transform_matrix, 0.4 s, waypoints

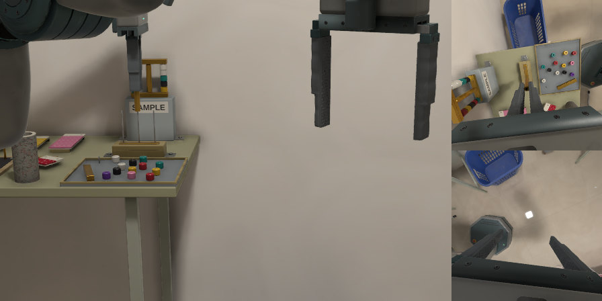R 389 -459 1037, 0 0 -100, 0 -100 0, 128. L 768 320 968, 0 0 -100, -84 -54 0, 12. Camera -477 -885 1244, 77 59 -25, 60 -80 -2
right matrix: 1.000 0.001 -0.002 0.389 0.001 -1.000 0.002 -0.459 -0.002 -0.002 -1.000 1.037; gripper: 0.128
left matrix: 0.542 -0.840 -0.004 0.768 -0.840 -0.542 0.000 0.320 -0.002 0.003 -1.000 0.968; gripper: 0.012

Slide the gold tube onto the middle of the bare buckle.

right matrix: 1.000 0.001 -0.002 0.389 0.001 -1.000 0.003 -0.459 -0.002 -0.003 -1.000 1.036
left matrix: 0.542 -0.840 -0.002 0.768 -0.840 -0.542 -0.001 0.320 0.000 0.002 -1.000 0.903; gripper: 0.008
